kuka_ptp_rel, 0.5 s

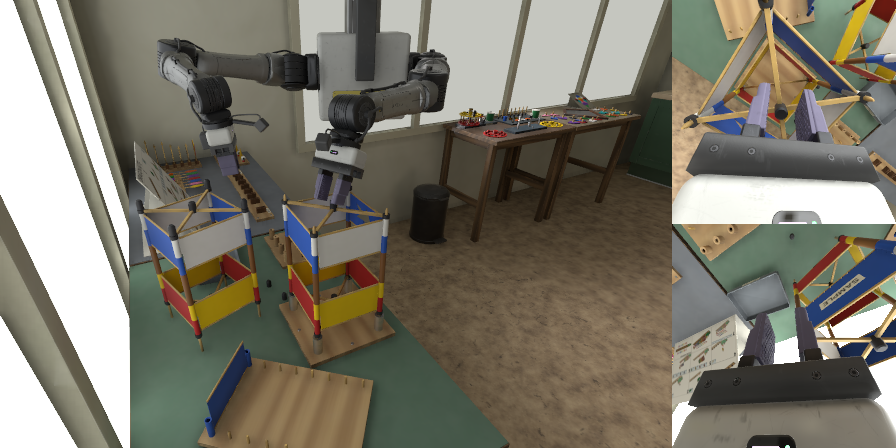R joints 111 61 -116 97 105 -79 -64, 521 -379 355, -1 11 -99, 99 11 0, 26. L joints 89 -12 -88 35 83 -63 10, 706 -143 352, 37 -29 -89, -62 -79 0, 32. Torso joints 403. Camera 1408 -170 676, -87 5 -48, 6 100 -1

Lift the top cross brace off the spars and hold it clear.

L: PTP_REL {A1 -0.62, A2 0.47, A3 0.02, A4 0.76, A5 -0.32, A6 0.68, A7 0.36}
L: GRIP(0.0)
